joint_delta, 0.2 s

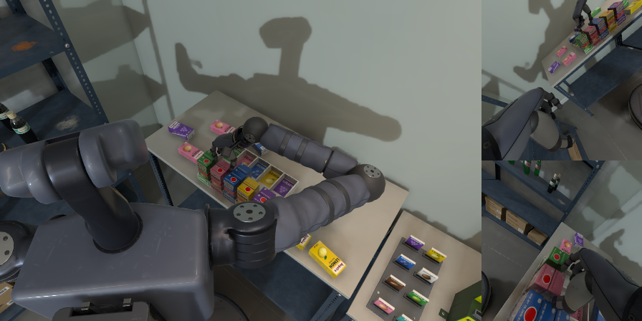R joints 66 67 -68 126 79 -58 14, 442 -175 117, -6 7 -100, 70 71 1, 36, tips 14 12 123, 15 81 125, 7 45 64, -10 42 58, -22 41 52. L joints 109 99 -100 127 106 -64 -21, 381 338 180, 0 0 -100, -67 74 0, 37, tips 15 -11 124, 15 -83 125, 6 -43 74, -10 -40 66, -22 -39 59. Torso joints 717. Camera -191 -190 877, 64 -4 -77, -8 -100 -1

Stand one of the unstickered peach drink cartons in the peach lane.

R511526517478505486522501t500499501i500502500m500500502r500500500l500500501 L500499501501499500502501t500500500i500500500m500499500r500499499l500500499
